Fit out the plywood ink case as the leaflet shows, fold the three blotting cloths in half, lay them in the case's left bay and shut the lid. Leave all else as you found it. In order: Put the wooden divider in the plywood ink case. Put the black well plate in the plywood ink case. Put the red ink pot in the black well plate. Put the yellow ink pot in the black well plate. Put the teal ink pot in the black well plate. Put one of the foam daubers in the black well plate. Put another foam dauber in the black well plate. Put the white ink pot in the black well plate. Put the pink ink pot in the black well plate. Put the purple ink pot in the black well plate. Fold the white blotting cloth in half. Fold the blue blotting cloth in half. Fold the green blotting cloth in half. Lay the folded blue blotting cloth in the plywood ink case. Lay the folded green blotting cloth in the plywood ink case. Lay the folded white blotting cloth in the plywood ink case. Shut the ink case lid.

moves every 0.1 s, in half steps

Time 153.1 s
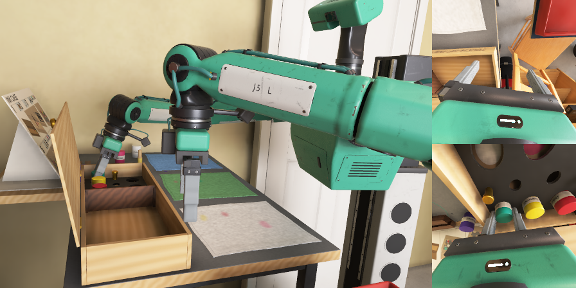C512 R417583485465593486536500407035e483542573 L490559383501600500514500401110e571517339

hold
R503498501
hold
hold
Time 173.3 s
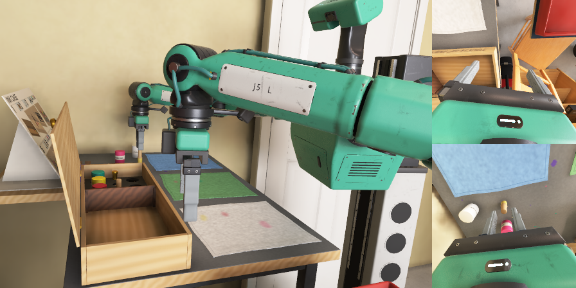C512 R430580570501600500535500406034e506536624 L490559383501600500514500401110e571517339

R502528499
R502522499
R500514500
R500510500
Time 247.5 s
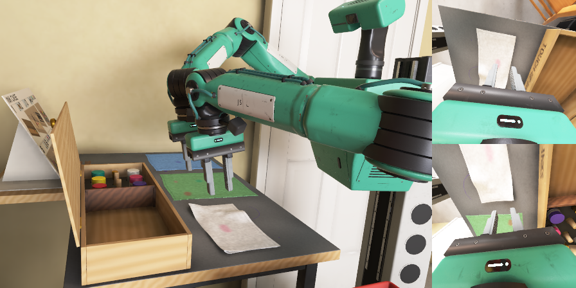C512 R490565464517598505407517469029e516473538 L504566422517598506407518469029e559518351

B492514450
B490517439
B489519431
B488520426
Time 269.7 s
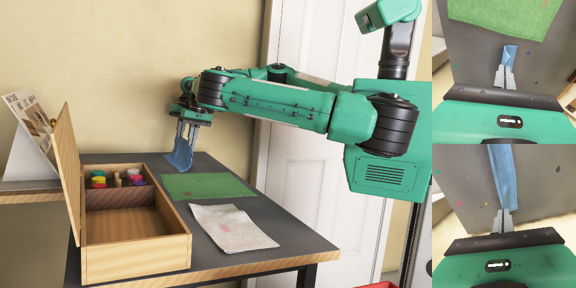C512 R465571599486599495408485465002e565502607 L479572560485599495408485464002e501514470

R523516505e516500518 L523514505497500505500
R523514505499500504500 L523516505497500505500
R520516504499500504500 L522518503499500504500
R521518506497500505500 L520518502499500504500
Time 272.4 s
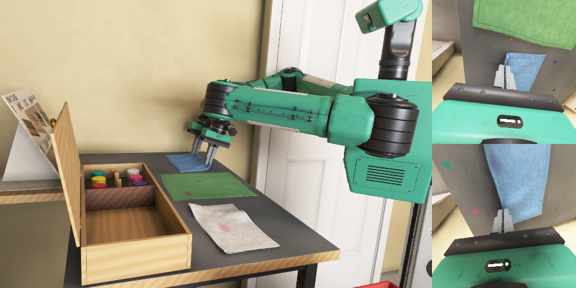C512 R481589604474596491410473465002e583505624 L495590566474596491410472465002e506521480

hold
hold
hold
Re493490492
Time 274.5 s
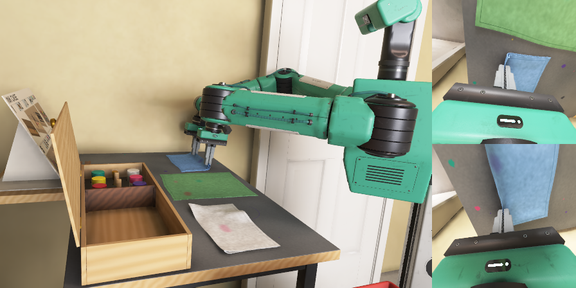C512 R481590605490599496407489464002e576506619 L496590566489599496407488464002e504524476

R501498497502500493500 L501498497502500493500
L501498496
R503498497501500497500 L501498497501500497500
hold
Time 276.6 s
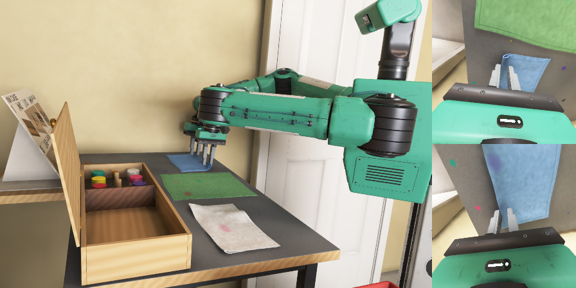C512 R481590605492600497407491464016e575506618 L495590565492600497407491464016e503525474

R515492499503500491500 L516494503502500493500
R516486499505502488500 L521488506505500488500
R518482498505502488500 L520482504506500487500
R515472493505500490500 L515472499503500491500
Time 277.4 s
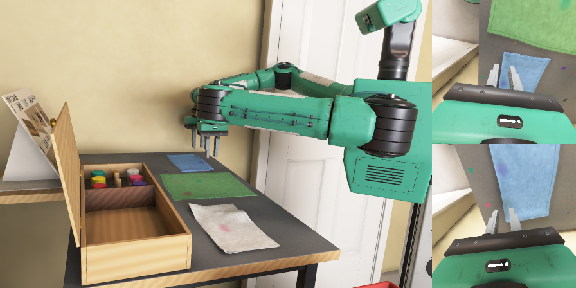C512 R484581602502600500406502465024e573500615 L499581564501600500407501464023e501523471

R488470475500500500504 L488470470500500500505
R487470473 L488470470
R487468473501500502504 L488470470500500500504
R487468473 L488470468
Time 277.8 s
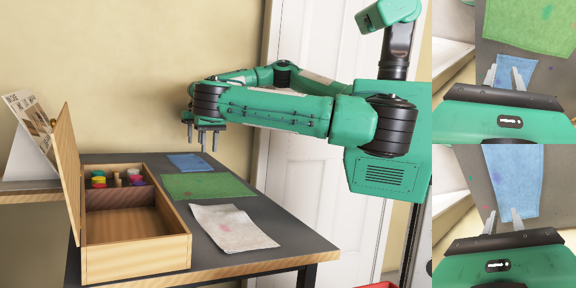C512 R481575597501600500406501465032e571498612 L496575558501600500407501464032e499520465

R487470473500500500504 L488470470499500503504
R487470473500500500500 L486470471
R488470475500500500503 L486470471
R490474476 L489474474
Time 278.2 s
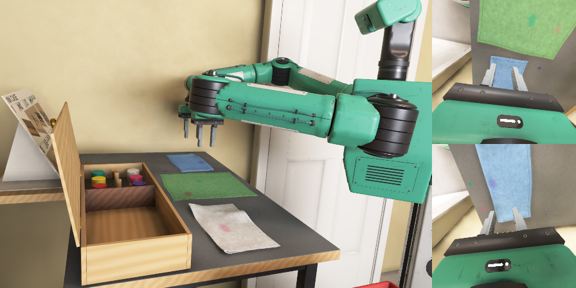C512 R478569592501600500406501465039e569496608 L493569553500600500407500464036e497517460

R491478480e486496482 L493478479500500500504e499486485
R494484487501500502500e489494485 L495484485
R497488490 L496488489
R499492492 L499494492
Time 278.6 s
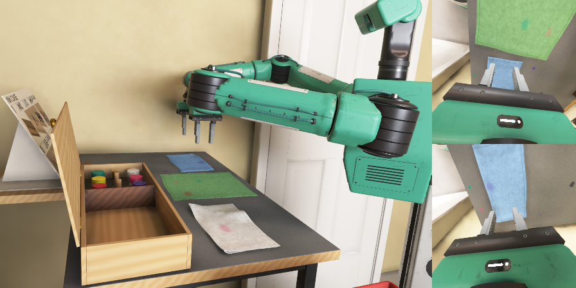C512 R477566589501600501406501465039e567494606 L492566549500600500407500464040e496514457

L501496496
hold
R502498499
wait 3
R502498499
hold
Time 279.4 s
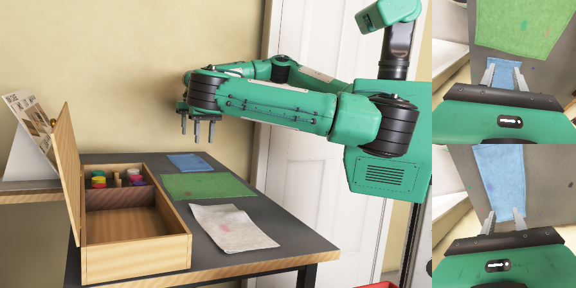C512 R476565589501600501406501465039e567494606 L491566549500600500407500464040e496514456

hold
hold
R504498486 L504498486
R508498472 L506498473
R511498456 L509498457
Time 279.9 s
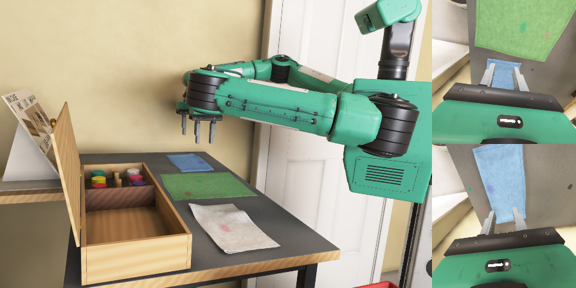C512 R477565587501600500406501465039e567493606 L492566547500600500407500464040e496514454

R514498445 L511498444
R515498434 L515498434
R515498430e489490480 L515498428
R516498427498500501500e489486478 L514498426
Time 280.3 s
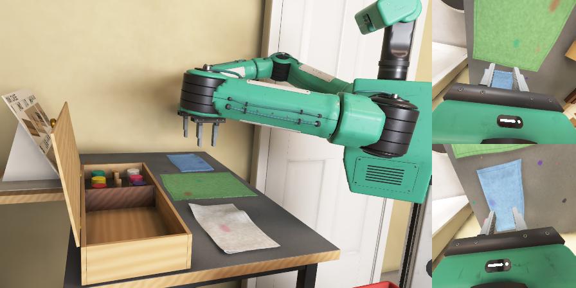C512 R480565574501600501406501465039e567491603 L495566534500600500407500464040e493515441

R518498427 L514496426
R518498427 L516498427
R516498427 L516498427e500498435
R516498427 L516498427
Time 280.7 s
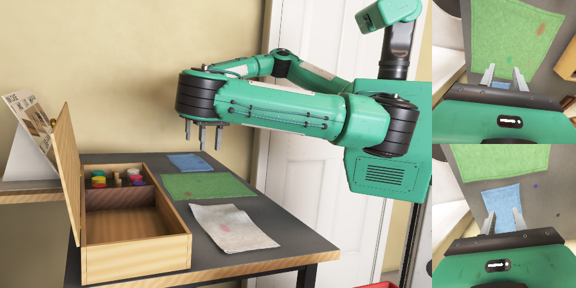C512 R483565559500600500406500465039e565488599 L498566519500600500407500464040e492514426

R518498427e484492471 L515498428
R518498427e486488469 L516500427500502500500
R518498431 L515498430
R516500440500498500500 L514498439
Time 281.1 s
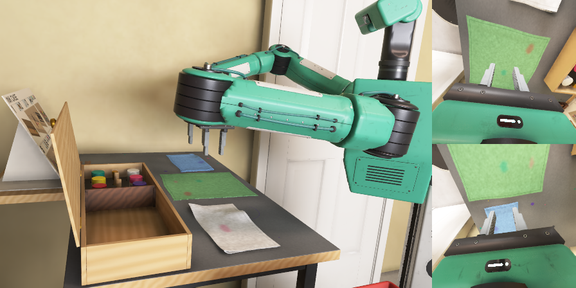C512 R486565544500600500406500465039e562485593 L500566504499600501406500465040e494515411

R514500451 L511498450
R509500463 L509500463
R507498477 L509498476
R505498488 L506498487
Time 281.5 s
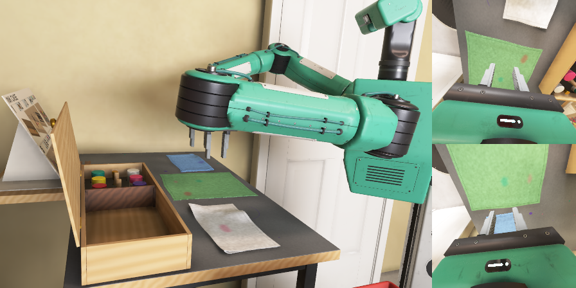C512 R488566535500600500407500464039e560484589 L502566495500600501406500465040e496516403

hold
hold
hold
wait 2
R503498503 L503498503
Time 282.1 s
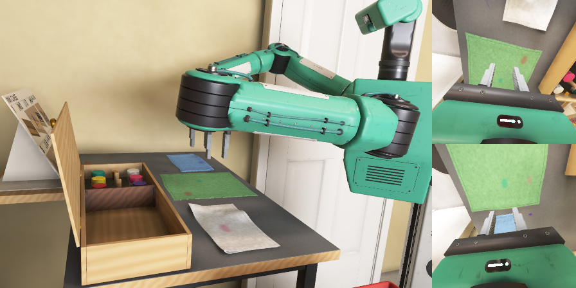C512 R488566535500600500407500464039e560485589 L502566495500600500406500465040e496516402

hold
hold
hold
R504506499 L503508501
R504518499 L503520501
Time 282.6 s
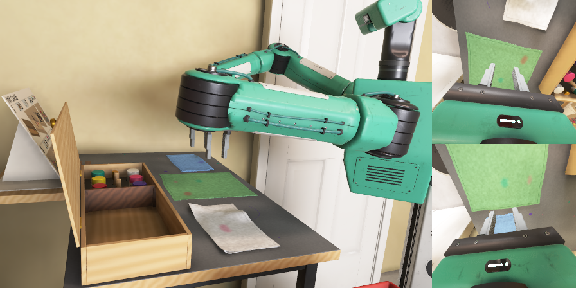C512 R488566535500600500407500464039e560485589 L502566495500600500406500465040e496516403

R503532501e491516499 L500532500
R503542501499502503500e489518497 L500540500500498500500
R504548501e489520497 L500550500
R504554501e485530499 L502556499
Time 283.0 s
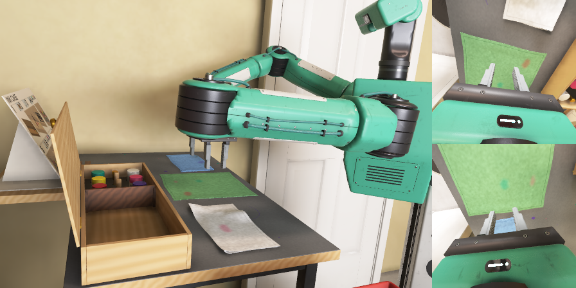C512 R489575535500600500406500465039e559488589 L502575495500600500407500464040e495520403

R502554499e482534495 L503556501
R503556501 L503554501
R503548501 L503548501
R503538501 L503538501e499514504
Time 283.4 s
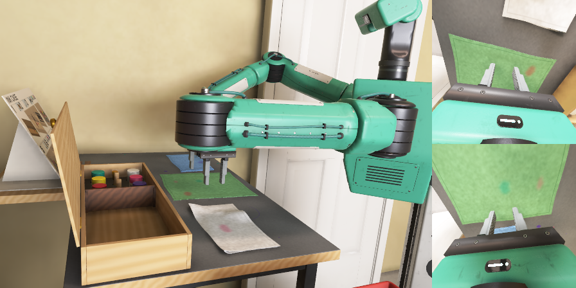C512 R489587535500600499406499465039e556494589 L502587495500600500407500464040e495526403

R503526501 L503528501
R504518501 L502518499
R503510501 L502508499
hold
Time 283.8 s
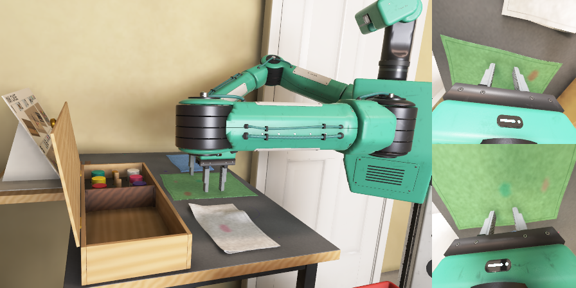C512 R489591535500600499406499465039e555496589 L502591495500600500407500464040e495527403

L503498501
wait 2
R502500499 L503500501
R502502499 L503504501
R503504501 L502504499
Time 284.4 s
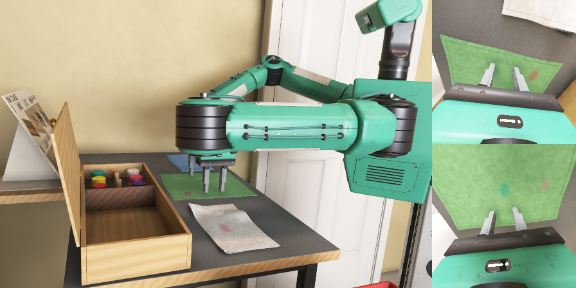C512 R489592535499600499406499465039e555497589 L502592495500600500407500464040e495528403

R503504501 L502504499
R504506501 L503504501
R504506499 L503504501
R502504499 L503504501
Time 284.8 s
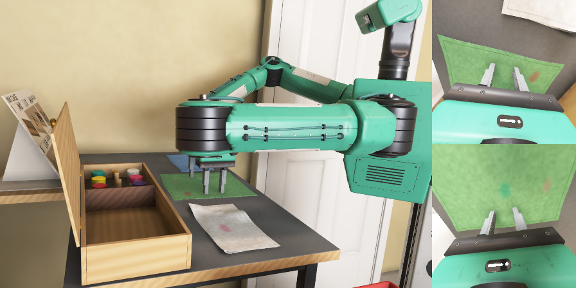C512 R489593535499600499406499465039e555497589 L502593495500600500407500464040e495528403

R503506501 L502504499
hold
R503506501500500500500
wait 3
R502504499
L502504499
hold
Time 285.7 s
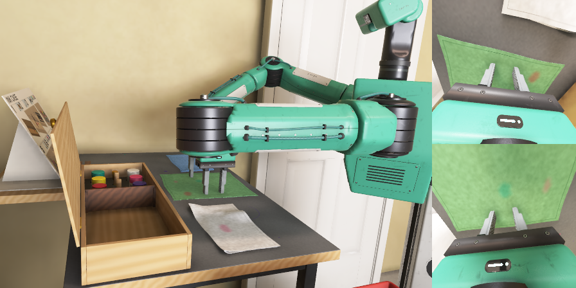C512 R489593535500600500406500465039e554498589 L502593495500600500407500464040e495528403

R503504501500500500496 L502504499500500500495
hold
hold
R502506499
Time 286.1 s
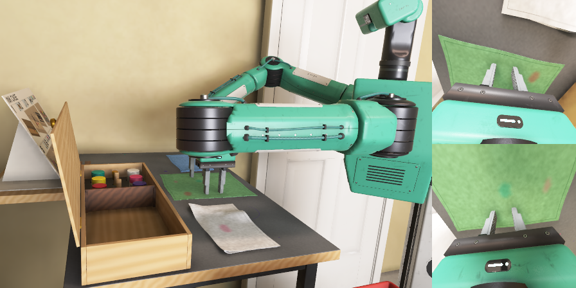C512 R489593535500600500406500465035e554498589 L502593495500600500407500464036e495529403

R502506499500500500495 L502504499498500501495
R502504499
hold
hold
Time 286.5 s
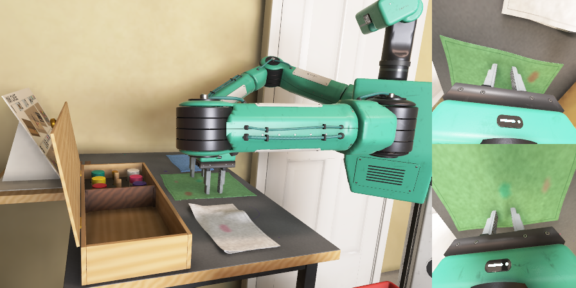C512 R489593535500600500406500465031e554498589 L502593495500600500407500464031e495528403

R503506501500500500495 L502504499500500500495
hold
R503504501
hold
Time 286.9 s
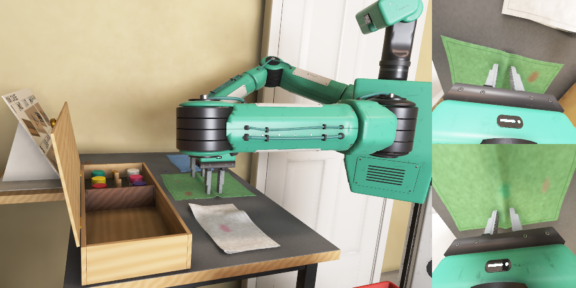C512 R489593535500600500406500465026e554498589 L502593495500600500407500464026e495528403

R503504501500500500495 L502506499500500500495
R503506501
L502504499
hold
R502504499500500500495 L502504499500500500495
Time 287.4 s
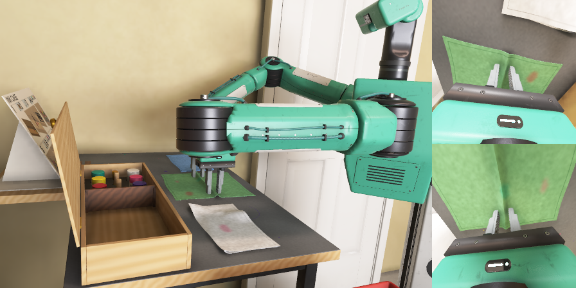C512 R489593535500600500406500465022e554498589 L502593495500600500407500464022e495529403

hold
hold
hold
R503506501500498500496 L502504499498500501495
hold
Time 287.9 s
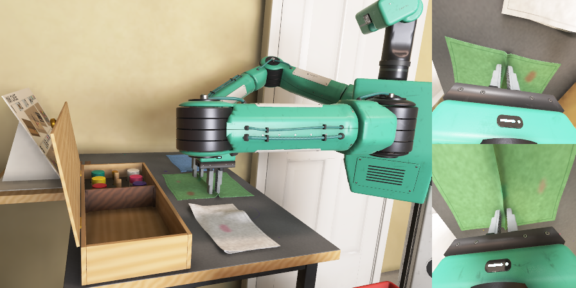C512 R488593535500600500406500465014e554498589 L502593495500600500407500464013e495528403

L503506501500500500500
R503504501
R503504501500500500493 L502504499500500500493
R503506501498500501493 L502504499500500500493
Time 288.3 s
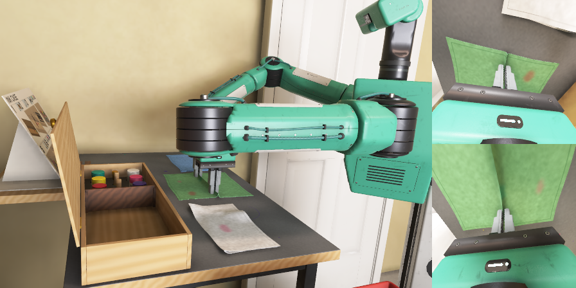C512 R488593535500600500407500465004e554498589 L502593495500600500407500464003e495529403

R504506501500500500495 L504504501500500500495
R504504501500500500500
hold
hold
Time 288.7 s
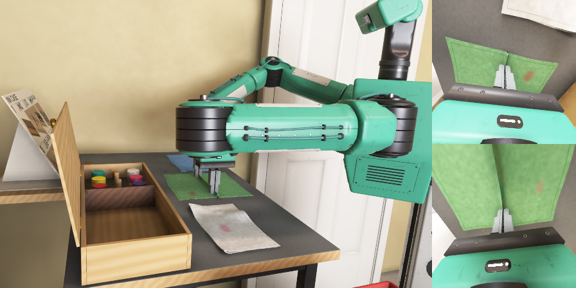C512 R488593535499600500406499465002e554498589 L502593495499600500407499464002e495528403

R504506501
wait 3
R504498501 L504498501
R506492500 L506490500
R507480502 L508480499
R509468501 L509468501
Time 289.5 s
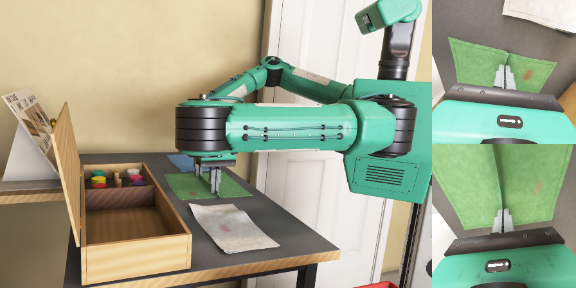C512 R489591535500600500407500465002e555497590 L502592495500600500407500464002e495528403

R509462501 L509462501
R509460501 L509460501
R509460501 L511460501
R509458501e508478499 L511460501499500498500
